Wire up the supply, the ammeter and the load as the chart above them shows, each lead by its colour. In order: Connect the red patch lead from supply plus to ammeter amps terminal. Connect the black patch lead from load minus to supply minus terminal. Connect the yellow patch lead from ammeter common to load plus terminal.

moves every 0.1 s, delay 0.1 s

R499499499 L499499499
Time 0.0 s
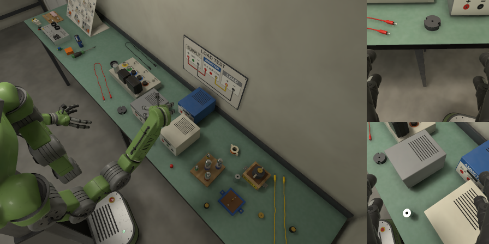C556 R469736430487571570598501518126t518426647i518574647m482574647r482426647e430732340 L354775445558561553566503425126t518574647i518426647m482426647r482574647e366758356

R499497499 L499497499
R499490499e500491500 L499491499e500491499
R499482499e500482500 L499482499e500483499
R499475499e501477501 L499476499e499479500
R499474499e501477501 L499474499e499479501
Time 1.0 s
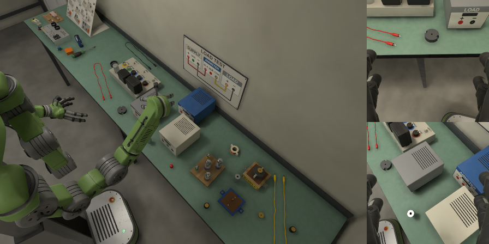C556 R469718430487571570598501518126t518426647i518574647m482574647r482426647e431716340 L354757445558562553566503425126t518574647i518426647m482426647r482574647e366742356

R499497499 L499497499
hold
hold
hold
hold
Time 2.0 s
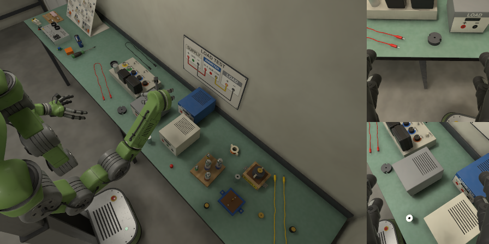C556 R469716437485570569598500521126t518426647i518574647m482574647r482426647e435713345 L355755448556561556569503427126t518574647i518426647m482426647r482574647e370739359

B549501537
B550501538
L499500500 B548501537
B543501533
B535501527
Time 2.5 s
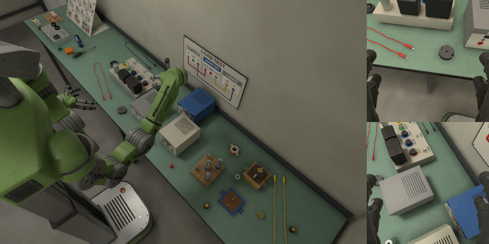C556 R478718469475571566594501535126t518426647i518574647m482574647r482426647e454713370 L363756463548562563578503438126t518574647i518426647m482426647r482574647e387739375

B525500520
B514500511
hold
hold
hold
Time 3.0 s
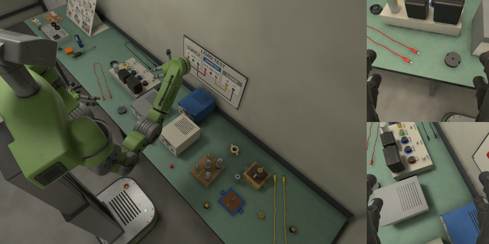C556 R478717480472571565592501539126t518426647i518574647m482574647r482426647e461713383 L363756468545561565581503442126t518574647i518426647m482426647r482574647e395739384

hold
hold
hold
hold
hold
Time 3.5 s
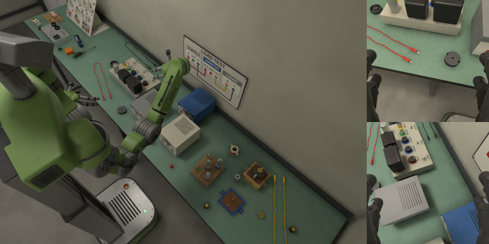C556 R478717480472571565592501539126t518426647i518574647m482574647r482426647e461713383 L363756468545562565581503442126t518574647i518426647m482426647r482574647e394739383

hold
hold
hold
hold
hold
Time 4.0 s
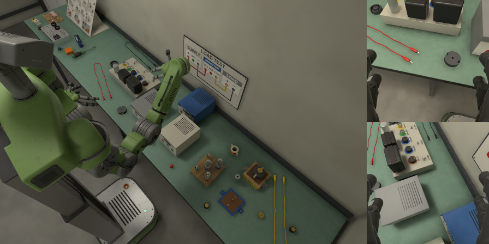C556 R478717480472571565592501539126t518426647i518574647m482574647r482426647e461713383 L363756468545561565581503442126t518574647i518426647m482426647r482574647e395739384

hold
hold
hold
hold
hold
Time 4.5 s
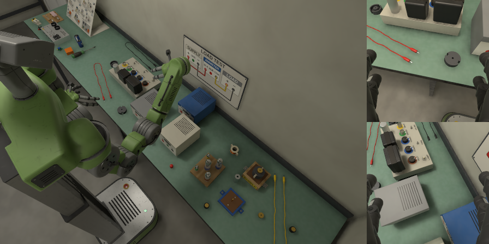C556 R478717480472571565592501539126t518426647i518574647m482574647r482426647e461713383 L363756468545561565581503442126t518574647i518426647m482426647r482574647e394739384

R501509496500495493500
R502519492500489484500
R501524490496487477500
R500525490493487473500
R499526490490486470500
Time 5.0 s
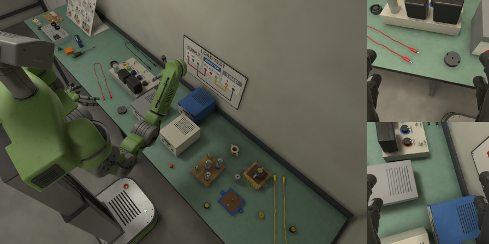C556 R479726477482579559582479553126t518426647i518574647m482574647r482426647e459716382 L363756468545562565581503442126t518574647i518426647m482426647r482574647e394739384

R499528490489485469500
R500530489490482469500
R502533486491480470500
R504535482493476475500
R505536478493473480500
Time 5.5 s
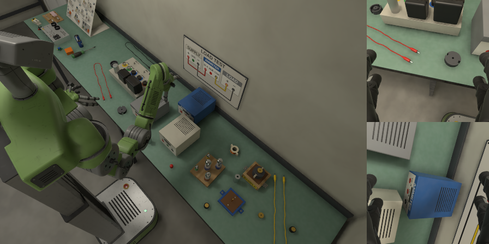C556 R481743470513589544539455580126t518426647i518574647m482574647r482426647e449724381 L363756468545562565581503442126t518574647i518426647m482426647r482574647e394739384

R507531473492472484500
R508525469489472486500
R509515468482474488500
R508506470476477491500
R507502473471480493500
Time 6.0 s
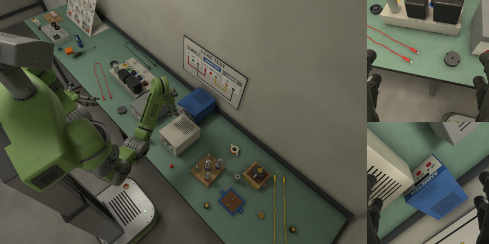C556 R485756455518594530482473595126t518426647i518574647m482574647r482426647e447734372 L363756468545561565581503442126t518574647i518426647m482426647r482574647e394739384

R506503476469482493500
R506504478468483495500
R506507479469484496500e501475519 Le500501500
R506509478472483498500e500478511 Le500502500
R505512477477483500500
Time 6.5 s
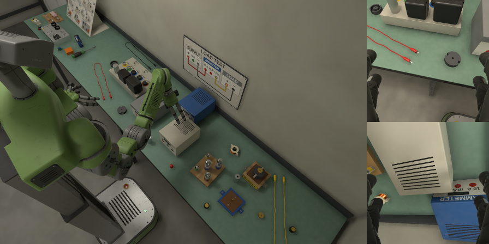C556 R489760441525595483451528582126t518426647i518574647m482574647r482426647e448723381 L363756468545561565581503442126t518574647i518426647m482426647r482574647e394739384

R504515480486487501500
R503516485494493501500
R502510491498497501500
hold
hold
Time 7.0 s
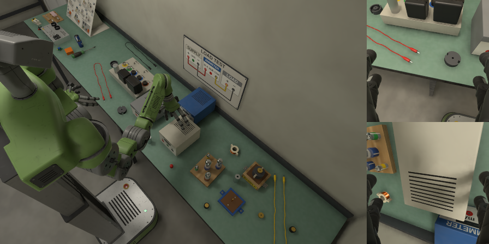C556 R491767433528591470437541566126t518426647i518574647m482574647r482426647e448724381 L363756468545561565581503442126t518574647i518426647m482426647r482574647e394739384

hold
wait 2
R499499499
R499499498
R499499498
hold
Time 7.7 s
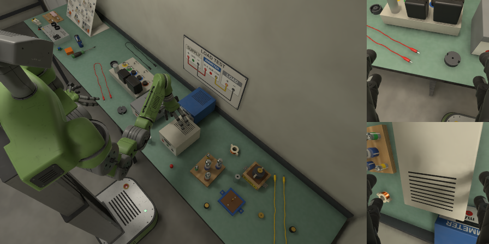C556 R491767433528591470437541566126t518426647i518574647m482574647r482426647e448724381 L363756468545561565581503442126t518574647i518426647m482426647r482574647e394739384

hold
R499512500
R500524500e499509498
R500528499501500500500
R500526499
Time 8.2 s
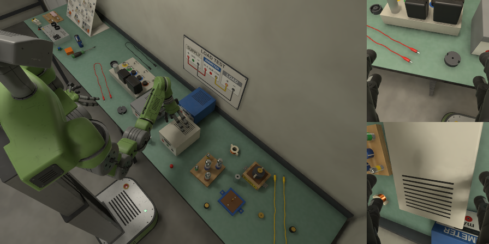C556 R491773433528591470438541566126t518426647i518574647m482574647r482426647e448726380 L363756468545561565581503442126t518574647i518426647m482426647r482574647e394739384

R500519498
R501512497
R505505492
R510501487
R513499485
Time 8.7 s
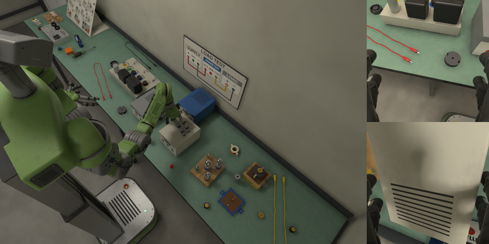C556 R493781431528591471438540567126t518426647i518575646m482575646r482426647e448730378 L363756468545561565581503442126t518574647i518426647m482426647r482574647e394739384

R514500483
R516500481i500490504m500490504
R518499478i500484507m500485507
R521499475i500478510m500479510
R523501473i500472514m500473513
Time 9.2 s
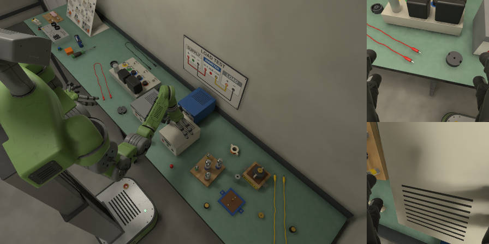C556 R497781427527592473436539567126t518426647i518593636m482592636r482426647e449732374 L362756469545562565581502442126t518574647i518426647m482426647r482574647e394739384

R525503470i500466516m500467515
R526506468i500461518m500462517
R528510466i500455519m500457518
R529513465i500449520m500452519
R505502497500500501500i500443521m500446520 B500500500
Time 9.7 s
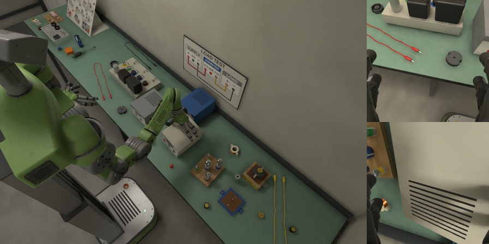C556 R503777422524595479434532568126t518426647i518597633m482596634r482426647e451732370 L361756469545561565581502442126t518574647i518426647m482426647r482574647e395738383

R502504501i500438522m500441521
R507507495496501496500i500446514m500448513
Ri500450511m500452510
Ri500449511m500451510
Ri500450510m500452509
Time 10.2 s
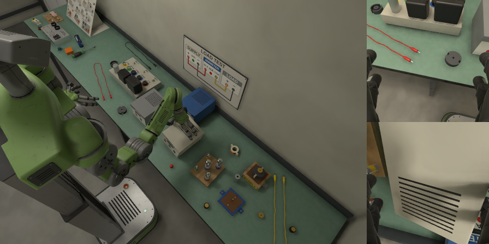C556 R501776425521596484432526568126t518426647i518580644m482578645r482426647e451732369 L362756468545561565581502442126t518574647i518426647m482426647r482574647e395739383

R511506488i500451509m500453508
R511506488i500451508m500454507
R511505488
R511505488
R510505488
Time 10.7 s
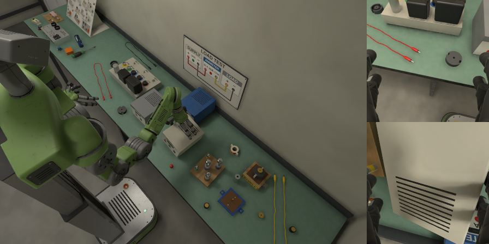C556 R500776426521596484432526568126t518426647i518576646m482574647r482426647e451732370 L362756469545561565581503442126t518574647i518426647m482426647r482574647e395739383

R510505489
R510505489i500455507
R510504489m500459506
R509504489
hold
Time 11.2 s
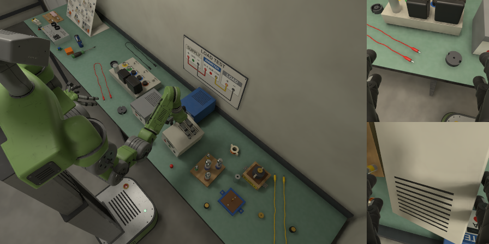C556 R499776426521596483432527568126t518426647i518573647m482571648r482426647e451731370 L362756469545561565581502442126t518574647i518426647m482426647r482574647e395739383

R509506489m500461505
R508507490494502495500m500462505
R508509491i500458506m500463505
R507510492494502494500m500464505
R507510491493502494500
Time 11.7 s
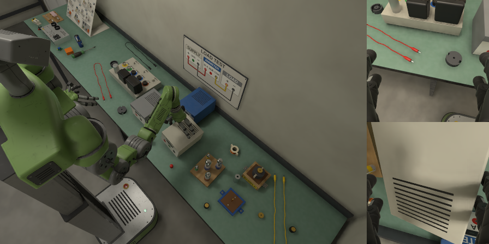C556 R498777428522596481433529568126t518426647i518573647m482571648r482426647e450731371 L362756469545561565581502442126t518574647i518426647m482426647r482574647e395739383

R508510491493501494500i500459506m500465505
R508509490494501494500
R508509490494502494500m500465506
R508507489m500466506
R505505490495500496500
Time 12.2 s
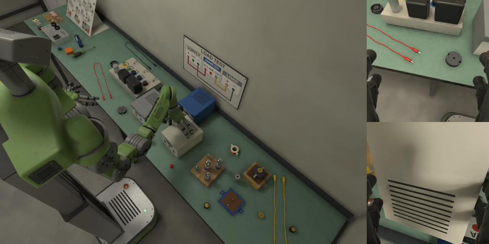C556 R497782430526594477435535567126t518426647i518572647m482570648r482426647e449732373 L363756469545562565581503442126t518574647i518426647m482426647r482574647e395739383

R505505490495500496500i500461506m500470505
R505506490495500496500m500472504
R504506491i500465505m500475504
R503506493i500467504m500478504
R501506495i500471504m500482503
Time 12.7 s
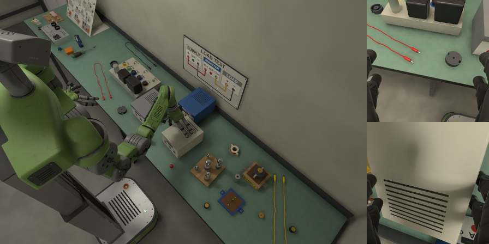C556 R496782430527593476436536567123t518426647i518565650m482562650r482426647e449732374 L362756469545561565581503442126t518574647i518426647m482426647r482574647e395739384

R499505497i500475504m500487503
R498503499i500480503m500492502
R496498500i500485502m500497501
R495488502i500490502m500503500
R495476503i500495501m500507498
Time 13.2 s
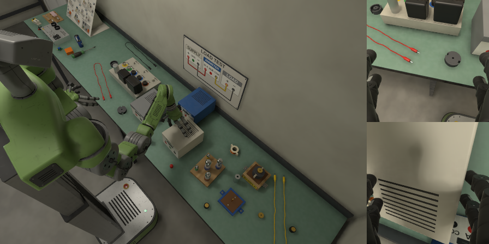C556 R495782432528592473436539566113t518426647i518555652m482554652r482426647e448731377 L363756468545562565581503442126t518574647i518426647m482426647r482574647e394739384

R495466503i500501500m500515496
R496466502i500507499m500516495
R498480501i500517496m500512496
R499493500i500518495
Ri500514495m500503499
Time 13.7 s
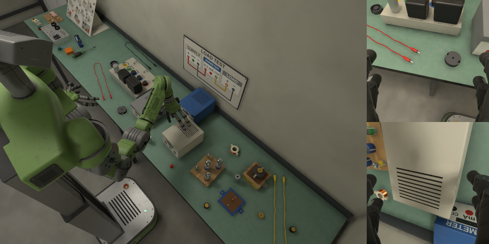C556 R493769433530591472436540566121t518426647i518563651m482572647r482426647e448725379 L363756468545561565581503442126t518574647i518426647m482426647r482574647e394739384

hold
R499500500500499500500
R496500503499496501500
R494501507499490503500i500501500
R494504507500481507500
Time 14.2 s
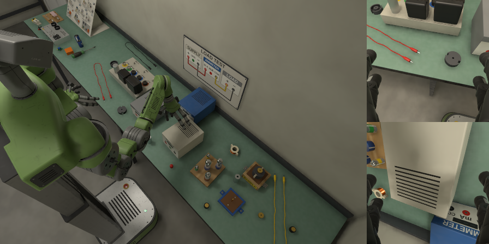C556 R492769435530592473433540562126t518426647i518573647m482574647r482426647e447724380 L363756468545561565581503442126t518574647i518426647m482426647r482574647e394739384

R494506506501474509500
R494506506503471510500
R494505506503469510500
R493504507501468509500
R493502509498468508500
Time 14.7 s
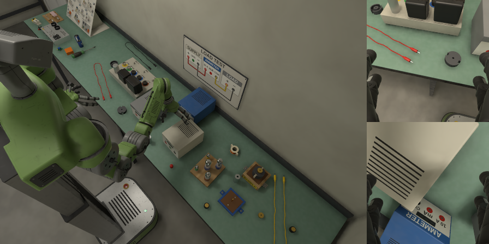C556 R489772439523597489405525520126t518426647i518574647m482574647r482426647e447729377 L363756468545561565581503442126t518574647i518426647m482426647r482574647e394739384

R492501511493468509500
R492501511490469509500
R492501511488469508500
R492503511489471508500
R490512513492477506500
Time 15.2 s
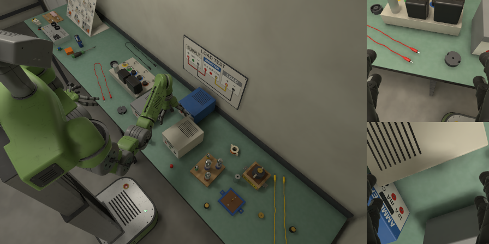C556 R484773446514598484408507461126t518426647i518574647m482574647r482426647e449726383 L363756468545561565581503442126t518574647i518426647m482426647r482574647e394739384

R490523512496484504500
R493536507499492502500
R498544501
R502544496
R503539494
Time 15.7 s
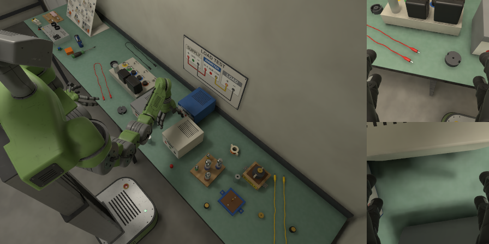C556 R481791450512597480418499443126t518426647i518574647m482574647r482426647e449726389 L363756468545561565581503442126t518574647i518426647m482426647r482574647e394739384

R503533493
R503524495
R502512497
hold
hold
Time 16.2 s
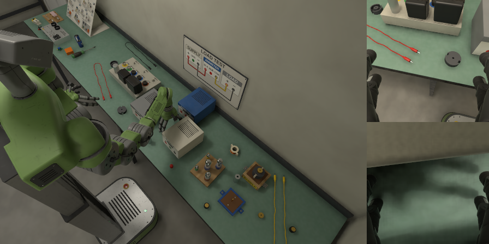C556 R483804448512597481418499443126t518426647i518574647m482574647r482426647e450729388 L363756468545561565581503442126t518574647i518426647m482426647r482574647e394739384

R502499494
R504498490501500499500
R505499489
R505499490
R506500488
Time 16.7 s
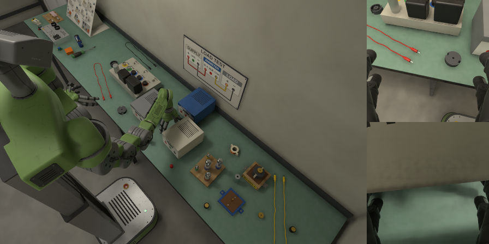C556 R484803445513598482418501443126t517426646i518574647m482574647r482426647e449731385 L363756468545561565581503442126t518574647i518426647m482426647r482574647e394739384

R508500487
R509501485
R511501484t507501501
R512501482
R513502480t510501501
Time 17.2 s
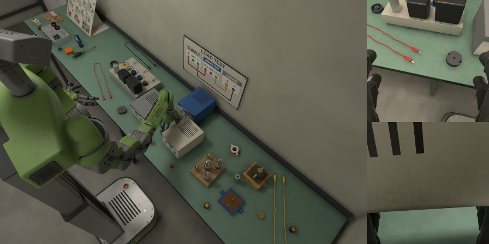C556 R485803443513598484420501440126t512426646i518574647m482574647r482426647e449734381 L362756469545562565581503442126t518574647i518426647m482426647r482574647e394739384

R513502481t511501500
R511502482t512501500
Rt513501500i500499500
hold
Rt513502500
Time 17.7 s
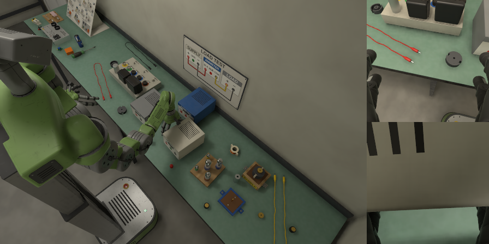C556 R487803442512598484420500440126t514425646i518574646m482574647r482426647e450735379 L362756469545562565581503442126t518574647i518426647m482426647r482574647e395739384

hold
Rt512503501
Rt512504501
hold
Rt511505501
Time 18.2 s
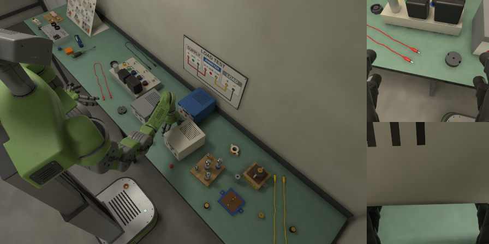C556 R487803441512598484420500440126t518424646i518574646m482574647r482426647e450735379 L363756469545562565581503442126t518574647i518426647m482426647r482574647e395739384

hold
hold
Rt509506501
Rt508506501
Rt507507501i500501500
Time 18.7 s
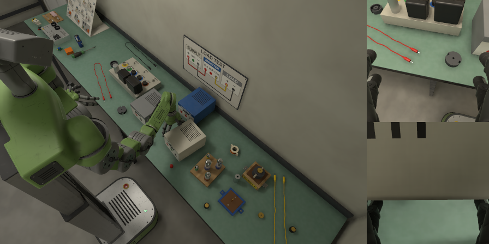C556 R488803440512598483420500440126t521425646i518573647m482574647r482426647e450735379 L363756469545562565581503442126t518574647i518426647m482426647r482574647e395739384

hold
Ri500502500
hold
Rt505505502
Rt503505502
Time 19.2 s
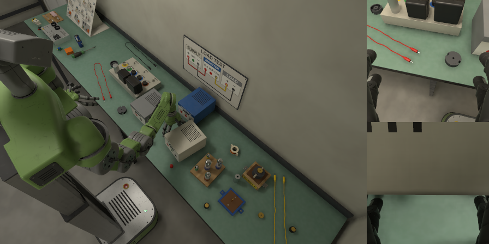C556 R489803439513598483419501441126t523426646i518574647m482574647r482426647e450735379 L363756469545562565581503442126t518574647i518426647m482426647r482574647e394739384

Ri500501499
Rt502505502
Rt501505502
Rt500505501i500502499
Rt499505501
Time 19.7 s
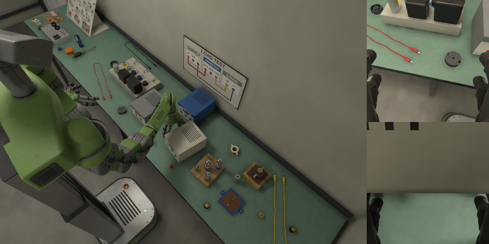C556 R489803439514598483419501442126t523427647i518574647m482574647r482426647e450735379 L363756468545561565581503442126t518574647i518426647m482426647r482574647e394739384

hold
Rt499502501
Rt499501501
Rt498500500
Rt498499500
Rt498498499e501498501 Le498506500
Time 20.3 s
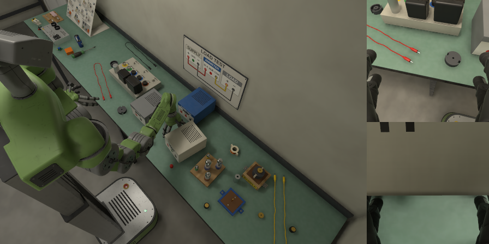C556 R489803438513597482418501443126t520429648i518575646m482574647r482426647e450735379 L363756468545561565581503442126t518574647i518426647m482426647r482574647e394739384

R501500498500501500500t498498499 L504504500498500502500t500495500i500505500m500505500r500495500
R501499497500503500500t499498499i500500501 L512514503495501506500t500489500i500511500m500511500r500489500
R501499497501504499500 L518521504490503511500t500489500i500512500m500512500r500488500e473496466
R501499497t501498500i500499501e500504498 L519521505485503515500t500491500i500511500m500511500r500489500e479496479
R501499497500502500500e500504499 L519518505483502518500t500493500i500511500m500511500r500489500e437505488
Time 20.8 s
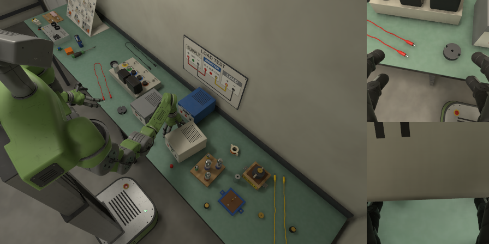C556 R489804438513597482416501446126t517427647i518575647m482574647r482426647e450734379 L368763470539573556579505439108t518563647i518438647m482438647r482562647e388740375

Ri500499500 L523515508482501520500t500495500i500511500m500511500r500489500
Rt503499500 L528510510483502519500t500495500i500511500m500511500r500489500
R500500499t503499499 L532508510483503517500t500494500i500511498m500511498r500489498
R497500503 L540505510489504511500t500492500i500511493m500511493r500489493
R494499507 L549501509496506505500t500491500i500512488m500512488r500488488
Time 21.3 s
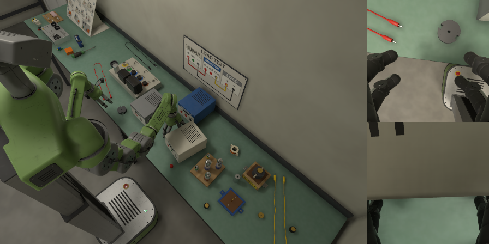C556 R489804438513597481415501447126t518425646i518574647m482574647r482426647e450735379 L382771475512595528574510433081t518553647i518455646m482455646r482545646e360744386

R492499510t501501500 L552500497499507500500t500491497i500512486m500512486r500488486
R492498511t499501501 L550499485500507496500t500491493i500504493m500504493r500496493
R492487509501499500500 L545499474499507495500t500491490i500503495m500503495r500497495
R493474507500497500500 L541500467498508495500t500490488i500502498m500502498r500498498
R493464506500498500500 L539500462497508495500t500489494i500504498m500504498r500496498
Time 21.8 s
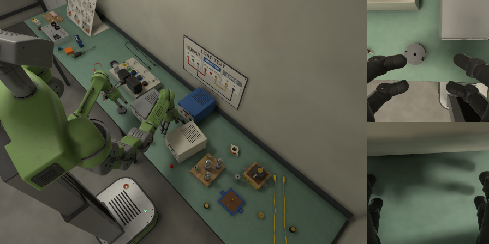C556 R485798444513597482416501446126t519426647i518574647m482574647r482426647e449732383 L411771467517596524564508423050t518535636i518469631m482469631r482531631e357744398

R494457506501501499500 L537500459496508496500t500488499i500518493m500518493r500483493e493501504
R496458504506511498500 L535502457496508496500t500503501i500501500m500501500r500499500
R498462502512521496500 L535503457497508496500t500503497
R499467498518526496500 L534505458497508495500t500502496i500493503m500493503r500506503
R499470496523527497500 L533508457498508495500i500496501m500496501r500504501
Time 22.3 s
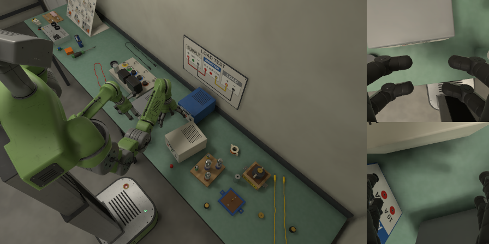C556 R483779447515599492407511465126t519426647i518574647m482574647r482426647e448730381 L429772448524596517554501416042t518531633i518473630m482473630r482527630e354743400

R501473492525526499500e493519467 L532512458499507495500e497500503
R503475489526526501500 L532517460500507496500
R505478484524527503500 L530521463501507497500
R507481479521528505500 L527524468501506499500
R509486473516530506500 L521525479501504500500
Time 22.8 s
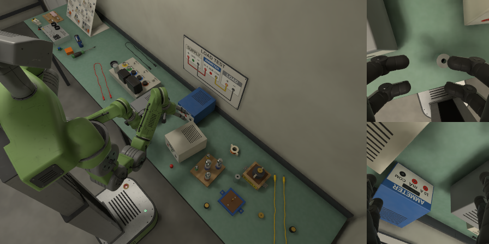C556 R485765442519594528403514521126t519426647i518574647m482574647r482426647e444739363 L446781428531594515543500410043t518529631i518471630m482471630r482529630e354744404

R511490469511531508500 L514523490
R511494468505532509500 L506515496
R511497468501532510500 L501505499500501499500
R511498469500533510500
R511499469501533510500
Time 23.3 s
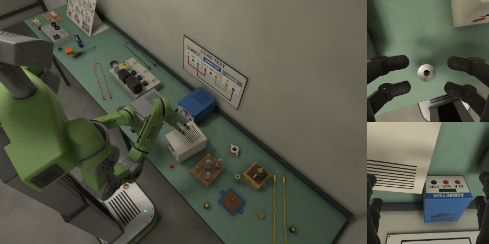C556 R491761425523593528432494573126t519426647i518574647m482574647r482426647e441740351 L452789424531594515540501408043t518529631i518471630m482471630r482529630e357746405

R511500468502532510500 L499500499
R511500468504531509500
R510500471504528507500e497500489
R508500476504524506500
R504500486503514504500
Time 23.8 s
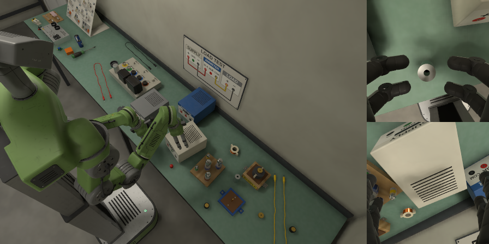C556 R497762409521595522483482597126t519426647i518574647m482574647r482426647e440738345 L452789423531594514540501408043t518529631i518471630m482471630r482529630e357746405

R501499495501505501500
hold
hold
hold
hold
